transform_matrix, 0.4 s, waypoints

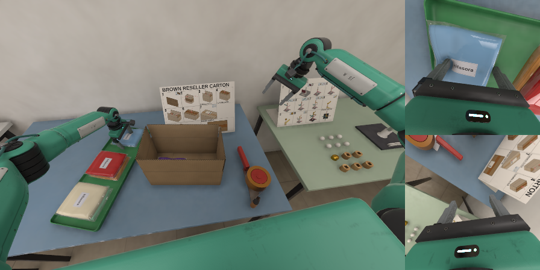R 619 -439 315, 18 25 -95, 69 65 30, 80. L 768 312 21, 8 -3 -100, -94 33 -8, 105. Base. Head -11 49. Camera 129 -18 699, 65 -13 -75, -20 -98 0
right matrix: -0.698 0.692 0.181 0.619 0.714 0.655 0.248 -0.439 0.053 0.303 -0.952 0.315; gripper: 0.080
left matrix: -0.334 -0.939 0.078 0.768 -0.942 0.333 -0.033 0.312 0.005 -0.084 -0.996 0.021; gripper: 0.105
base: 0.000 0.000 0.000
head: -0.200 0.849

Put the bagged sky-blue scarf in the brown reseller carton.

right matrix: -0.698 0.693 0.179 0.621 0.714 0.655 0.248 -0.438 0.054 0.301 -0.952 0.314
left matrix: -0.334 -0.940 0.064 0.786 -0.943 0.332 -0.033 0.305 0.010 -0.072 -0.997 0.013; gripper: 0.060
